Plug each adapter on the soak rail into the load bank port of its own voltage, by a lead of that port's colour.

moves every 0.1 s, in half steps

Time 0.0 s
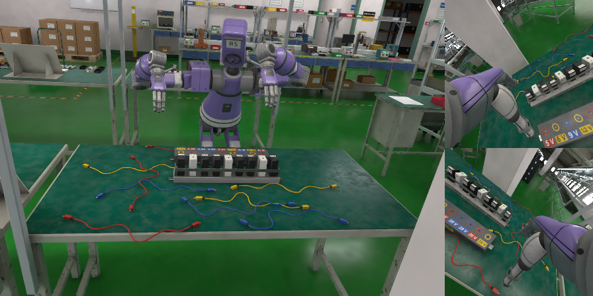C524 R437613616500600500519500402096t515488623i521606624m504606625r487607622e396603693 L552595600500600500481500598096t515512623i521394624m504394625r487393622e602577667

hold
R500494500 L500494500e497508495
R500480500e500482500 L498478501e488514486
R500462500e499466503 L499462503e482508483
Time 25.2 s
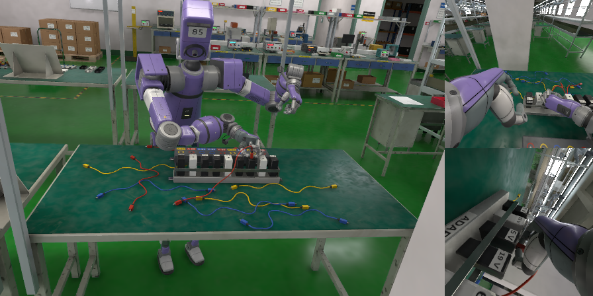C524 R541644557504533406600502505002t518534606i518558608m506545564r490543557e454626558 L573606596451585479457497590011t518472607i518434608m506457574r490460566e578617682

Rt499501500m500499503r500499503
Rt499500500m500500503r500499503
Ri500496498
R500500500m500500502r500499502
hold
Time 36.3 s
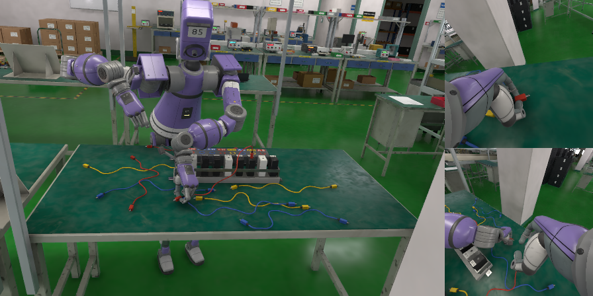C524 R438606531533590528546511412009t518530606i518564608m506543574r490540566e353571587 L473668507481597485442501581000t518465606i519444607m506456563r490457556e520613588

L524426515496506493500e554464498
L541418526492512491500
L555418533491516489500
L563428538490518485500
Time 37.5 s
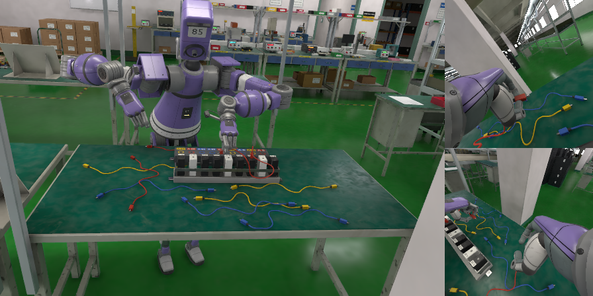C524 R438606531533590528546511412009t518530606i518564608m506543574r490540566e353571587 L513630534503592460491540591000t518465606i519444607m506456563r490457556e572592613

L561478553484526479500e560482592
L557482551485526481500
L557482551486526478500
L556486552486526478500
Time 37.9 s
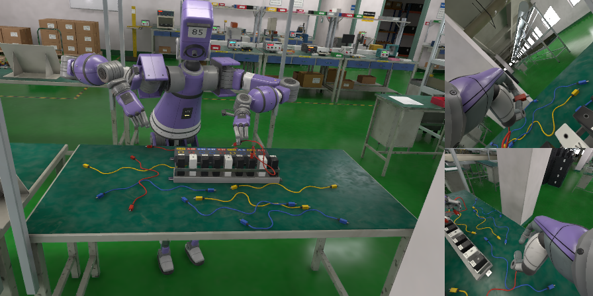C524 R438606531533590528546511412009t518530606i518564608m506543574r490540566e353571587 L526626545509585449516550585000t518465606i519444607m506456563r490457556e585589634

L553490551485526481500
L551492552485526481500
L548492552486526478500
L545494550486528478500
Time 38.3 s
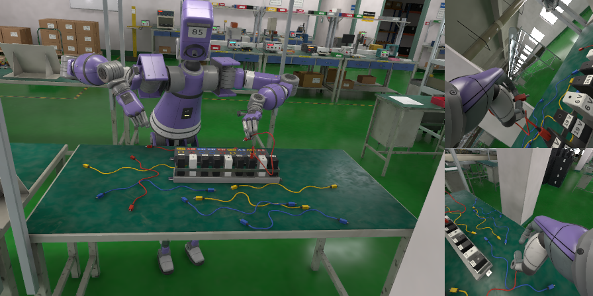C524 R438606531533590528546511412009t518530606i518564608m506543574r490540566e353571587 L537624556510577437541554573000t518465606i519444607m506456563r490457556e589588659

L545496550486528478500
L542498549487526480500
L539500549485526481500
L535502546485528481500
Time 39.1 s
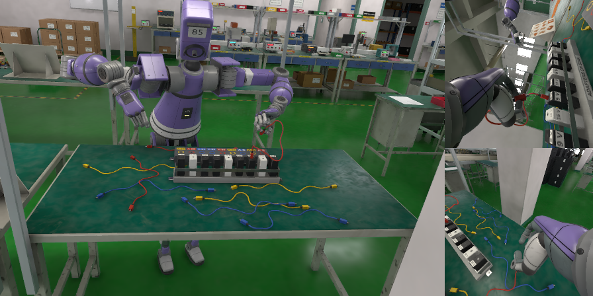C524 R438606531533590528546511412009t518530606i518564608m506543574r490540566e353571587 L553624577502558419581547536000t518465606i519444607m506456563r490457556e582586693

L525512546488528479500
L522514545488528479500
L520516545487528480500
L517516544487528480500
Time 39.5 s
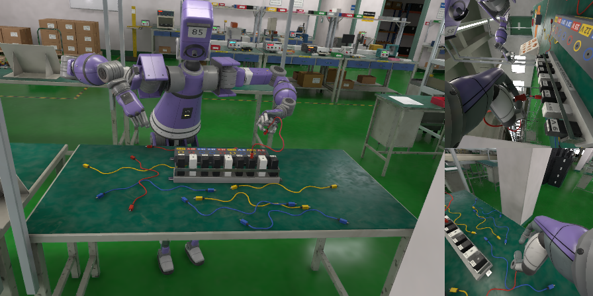C524 R438606531533590528546511412009t518530606i518564608m506543574r490540566e353571587 L558627587493550414593535513000t518465606i519444607m506456563r490457556e579586698

L516518542487528480500
L513522542487528480500
L509528542488530479500t501482489m500499500
L506532542488530479500
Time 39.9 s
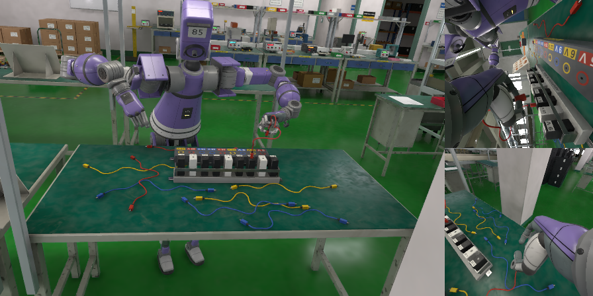C524 R438606531533590528546511412009t518530606i518564608m506543574r490540566e353571587 L560632597481543412597519488000t517465606i519444607m506455563r490457556e578586700

L502538539488528482500
L498546537488526482500
L495552532489526483500
L494556523494520487500
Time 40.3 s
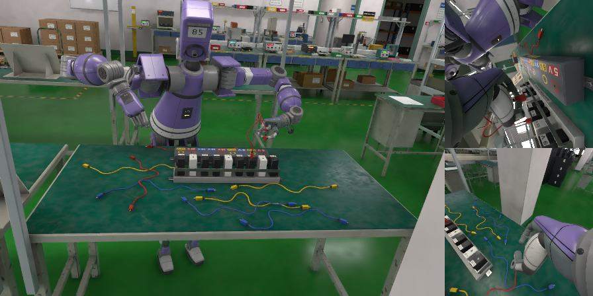C524 R438606531533590528546511412009t518530606i518564608m506543574r490540566e353571587 L559642605469538413595505468000t517464606i519444608m506455563r490457556e579586698

L494554516496512491500
L497540509497506495500
L499526503
L500514500
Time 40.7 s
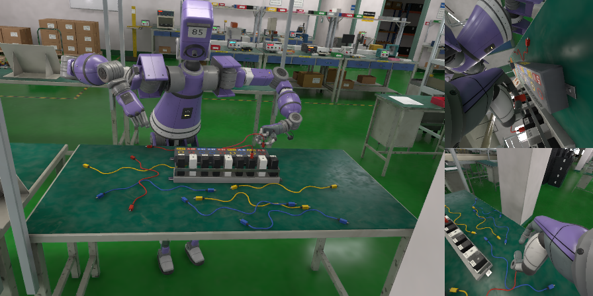C524 R438606531533590528546511412009t518530606i518564608m506543574r490540566e353571587 L558650606466537414593501464000t517464606i519444608m506455563r490457556e581587695

L500504500
hold
hold
hold
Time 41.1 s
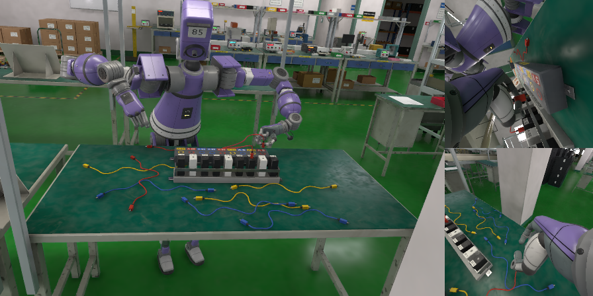C524 R438606531533590528546511412009t518530606i518564608m506543574r490540566e353571587 L558650606466538414593501464000t517464606i519444608m506455563r490457556e581587694

hold
hold
hold
hold
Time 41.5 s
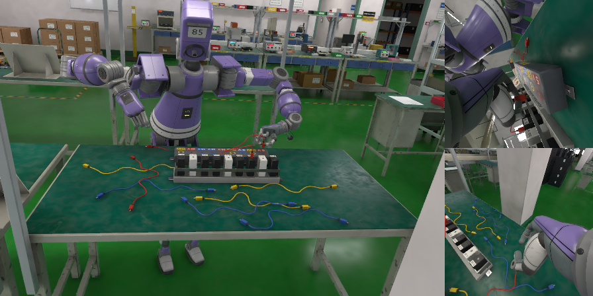C524 R438606531533590528546511412009t518530606i518564608m506543574r490540566e353571587 L558650606466538414593501464000t517464606i519444608m506455563r490457556e581587695

L502512496505502504500
L506522494507502507500
L504522495506502506500
L501518497
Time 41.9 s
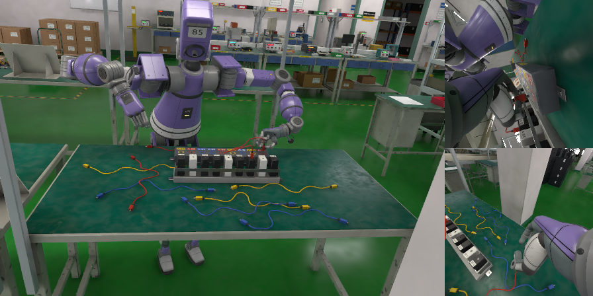C524 R438606531533590528546511412009t518530606i518564608m506543574r490540566e353571587 L559654605464540416593506463000t517464606i519444608m506455563r490457556e583589690

L500512500
L500506500
L500504500
L500504500
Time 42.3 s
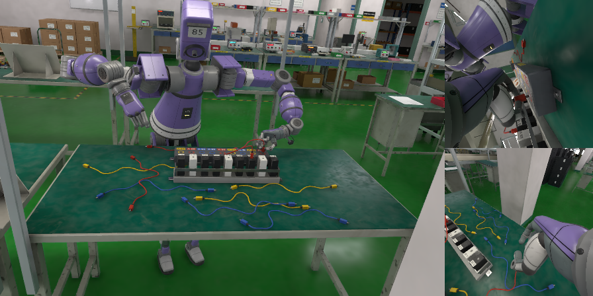C524 R438606531533590528546511412009t518530606i518564608m506543574r490540566e353571587 L559656606464540416593506463000t517464606i519444608m506455563r490457556e583589689

L500506500
hold
L502506499
hold
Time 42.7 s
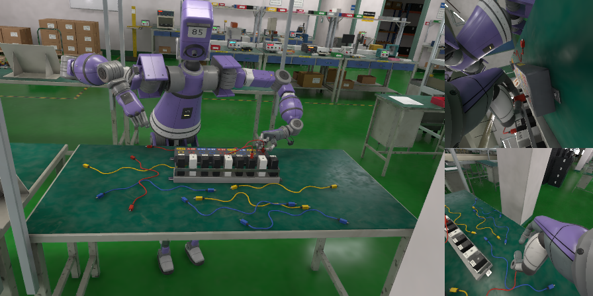C524 R437606531533590528546511412009t518530606i518564608m506543574r490540566e353571587 L558656605463540416593506463000t516464605i519444608m506455563r490457556e583589689

L501506502
L501508502
hold
Lt505483490i504518488
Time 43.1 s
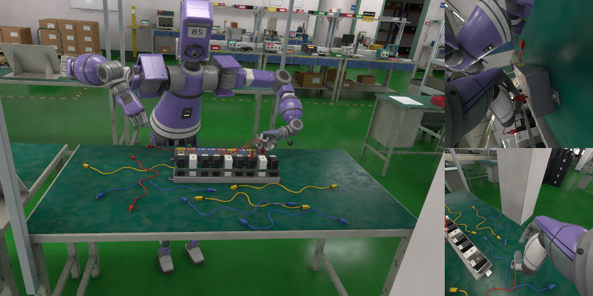C524 R437606531533590528546511412009t518530606i518564608m506543574r490540566e353571587 L558657606463540416593506463000t516464606i519444608m506455563r490457556e584589688

hold
hold
hold
L504506499
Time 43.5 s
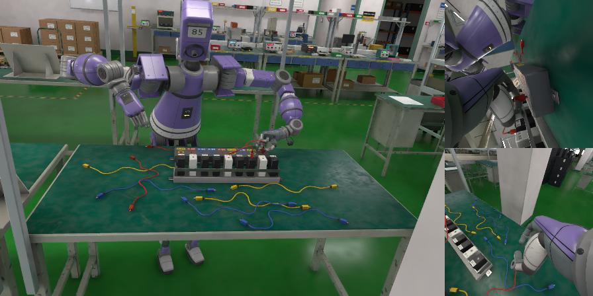C524 R437606531533590528546511412009t518530606i518564608m506543574r490540566e353571587 L558657605463540416593506463000t517464606i519444608m506455563r490457556e584589688

hold
L503508501
L503512501
L504514502
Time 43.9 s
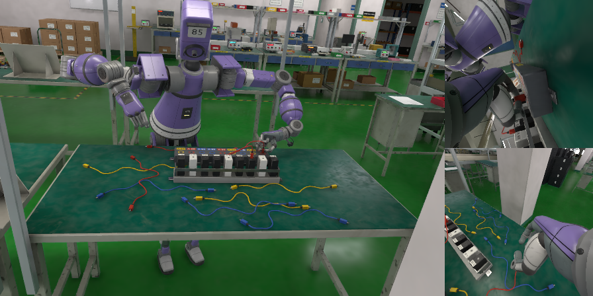C524 R437606531533590528546511412009t518530606i518564608m506543574r490540566e353571587 L558658605464540416593506463000t517464606i519444608m506455563r490457556e584590688

L503512501
L503512501
L504514502500500500500
L504514502
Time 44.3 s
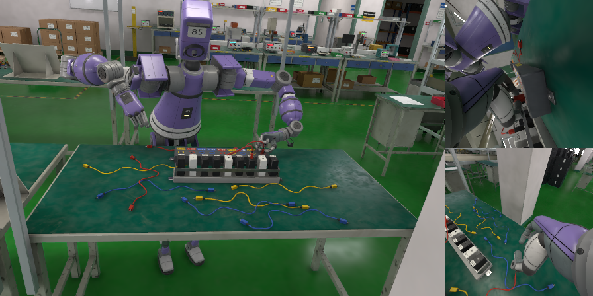C524 R437606531533590528546511412009t518530606i518564608m506543574r490540566e353571587 L558658605463539416593506463000t515464605i519443608m506455563r490457556e584590687

L504514502
L506514501
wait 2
L503508501t505485492i504516490r500499499
L503502501t504489495i503512493m500500499
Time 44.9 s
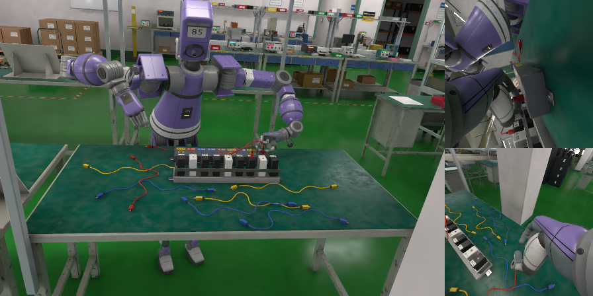C524 R437606531533590528546511412009t518530606i518564608m506543574r490540566e353571587 L558659605463539416593506463000t515464605i519443608m506455563r490457556e584590687

L501498502500502500500t504493496i502509495
L500496500t503495497i502507496
Lt502496498i501506497
Lt501497499i500505498
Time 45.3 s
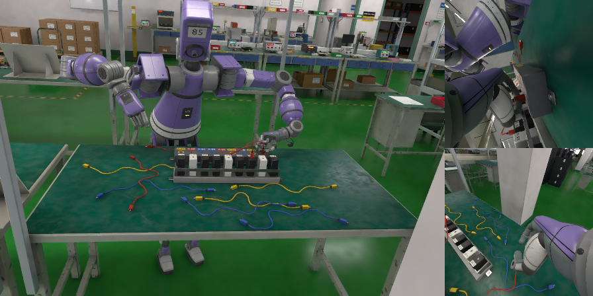C524 R438606531533590528546511412009t518530606i518564608m506543574r490540566e353571587 L558658605463540416592506462001t517465605i519443608m506455562r490456555e584590687

Lt501498499i500504498m500500501r500501501
Lm500501502r500501502
Lt501498499i501503498m500501503r500501503
Lm500501503r500501503
Lt500499500m500500503
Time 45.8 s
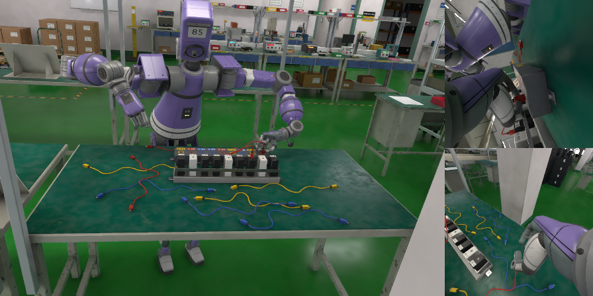C524 R438606531533590528546511412009t518530606i518564608m506543574r490540566e353571587 L558658605463539416592506462002t517465606i519442608m506456565r490458558e584590687

Li500503499m500500503r500501502
Li500502499
Lt500499500i500501500m500500499r500500499
Lt500500499i500499500
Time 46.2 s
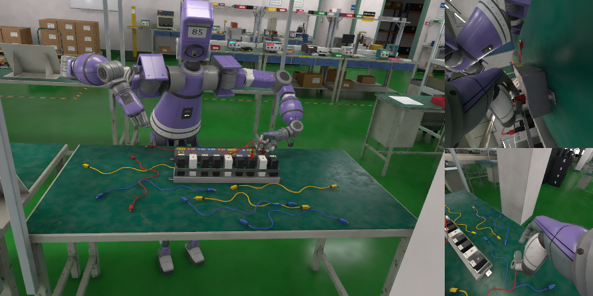C524 R438606531533590528546511412009t518530606i518564608m506543574r490540566e353571587 L558658606463539416592506462002t516466606i519442608m506456567r490458559e584590687

Lt500501500i500499500
Lt500502500i500498499
L500500500t500503501i500498500
Lt500504500i500496499
Lt501502500i500496500m500500502r500500502
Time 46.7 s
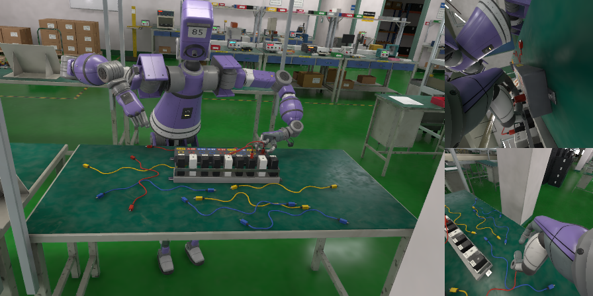C524 R438606531533590528546511412009t518530606i518564608m506543574r490540566e353571587 L559658605463539416592506462008t516470606i518438608m506456566r490458558e584590687

Lm500501505r500501505
Li499499500m500500506r500501505
L501498502m500500505r500501505
L503488508m500500503
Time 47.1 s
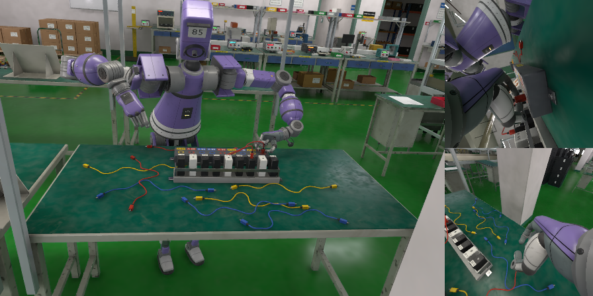C524 R438606531533590528546511412009t518530606i518564608m506543574r490540566e353571587 L559657606463539416592506462009t517470606i518436608m506456572r490460565e584590687

L505478516m500500502
L510470522r500500501
L511466524
L509474518m500500501
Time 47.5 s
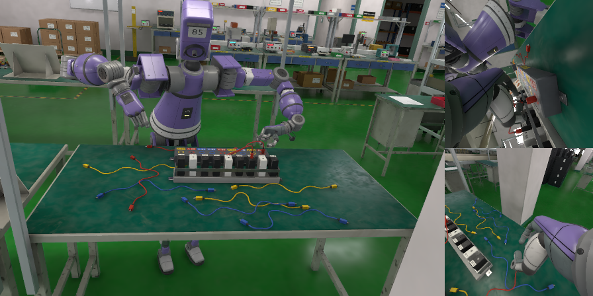C524 R438606531533590528546511412009t518530606i518564608m506543574r490540566e353571587 L561651610463540416592506462009t517470606i518436608m506456574r490460566e581588694

L505484511
hold
L501498502
hold
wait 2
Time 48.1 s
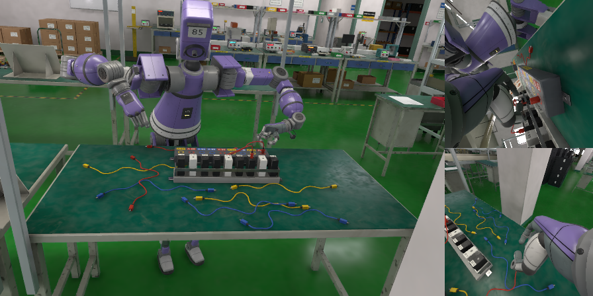C524 R438606531533590528546511412009t518530606i518564608m506543574r490540566e353571587 L561649611463539416592506462009t517470606i518436608m506457574r490460566e581587696

L504484502502498503500t500502500i500498500
L506466501506496506500
L505460485511492510500i500499500
L504458466516488513500
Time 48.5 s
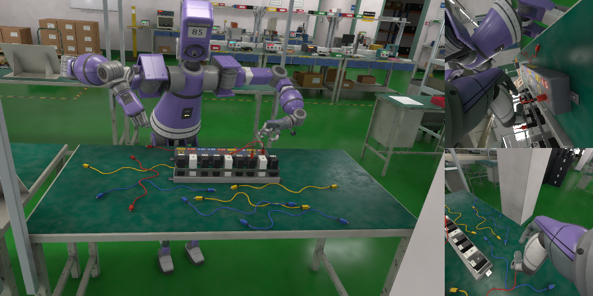C524 R438606531533590528546511412009t518530606i518564608m506543574r490540566e353571587 L562644611464542417593512466012t517472606i518434608m506456574r490460566e580586697

L500462450521484517500
L499468441524482518500
L499474436524482518500
L498478435524482518500
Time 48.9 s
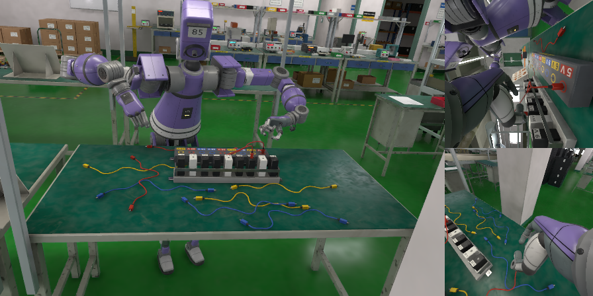C524 R438606531533590528546511412009t518530606i518564608m506543574r490540566e353571587 L562637598468552421594529481012t517472606i518435608m506456574r490460566e582587692

L498482432525480517500
L499486433526480514500
L498488435526480514500
L497490440523482513500e515500457
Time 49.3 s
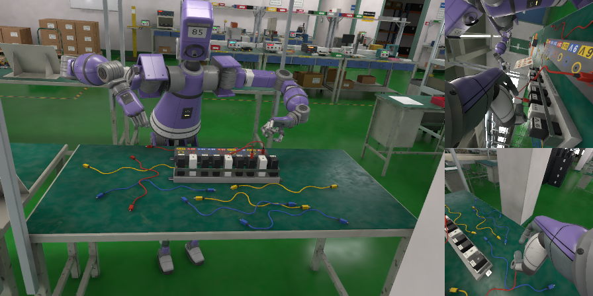C524 R438606531533590528546511412009t518530606i518564608m506543574r490540566e353571587 L562634584472564428591542502012t517472606i518435608m506456574r490460566e585588683

L499492451518486510500e510494465
L499494462514488507500
L498500475511492505500
L500498486506494501500
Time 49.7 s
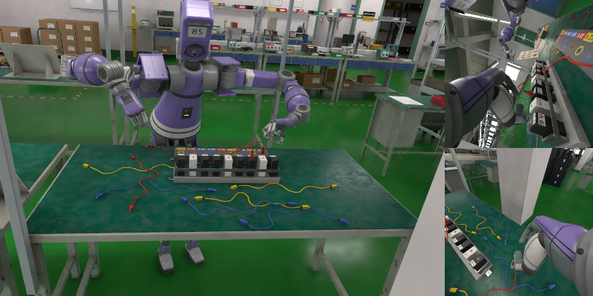C524 R438606531533590528546511412009t518530606i518564608m506543574r490540566e353571587 L562633575474570434587546515012t517472606i518435608m506456574r490460566e587587677

L500498493503496501500
hold
hold
hold
B501502497
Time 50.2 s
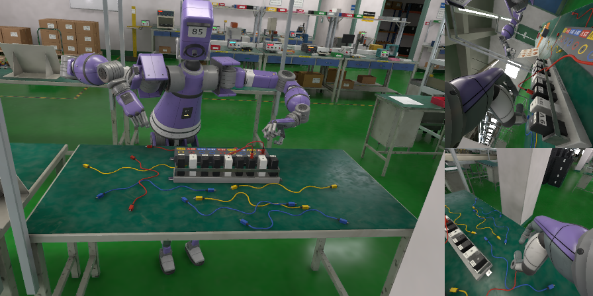C524 R438606531533590528546511412009t518530606i518564608m506543574r490540566e353571587 L562633574475571434587546517012t517472606i518435608m506456574r490460566e587587676

B503507489
B506514477
B509520465
B511526455
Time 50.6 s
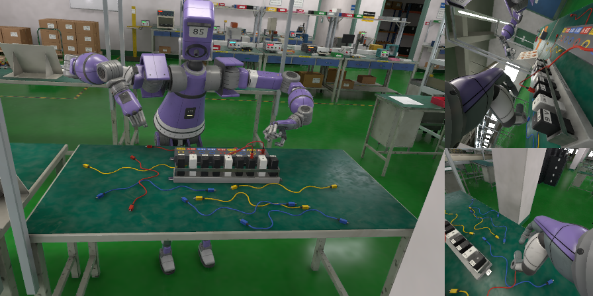C524 R435606533535590526540511409009t518530606i518564608m506543574r490540566e355571594 L562633568471571436588546512012t517472606i518435608m506456574r490460566e594587668

B513530449
B515532446
B515531447
B513530450
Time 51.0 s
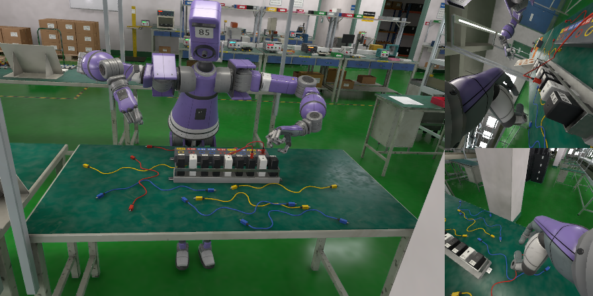C524 R432606538539590520525511404009t518530606i518564608m506543574r490540566e362571612 L562633553461571441589546497012t517472606i518435608m506456574r490460566e610587646

B512526455
B510521463
B507515474
B503508486
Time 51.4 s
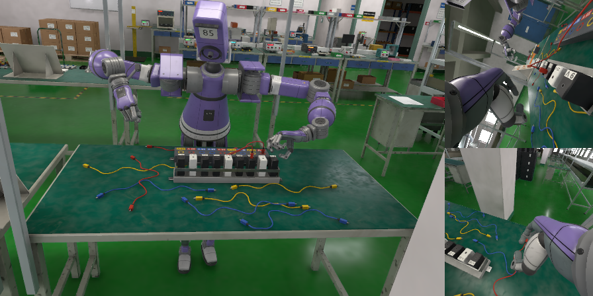C524 R429606542541590516514511402009t518530606i518564608m506543574r490540566e368571624 L561633541455571446588546487012t517472606i518435608m506456574r490460566e618587629

hold
hold
hold
hold
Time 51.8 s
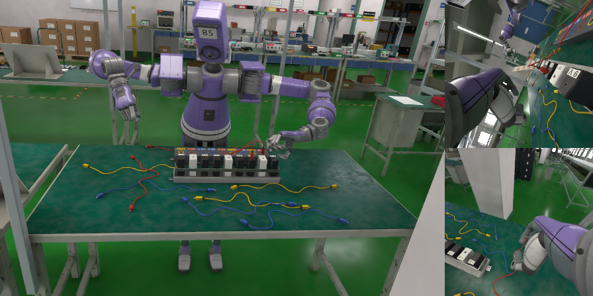C524 R428606543541590515513511401009t518530606i518564608m506543574r490540566e368571624 L560633541454571446588546487012t517472606i518435608m506456574r490460566e619587628

hold
hold
hold
L496498491504496499500
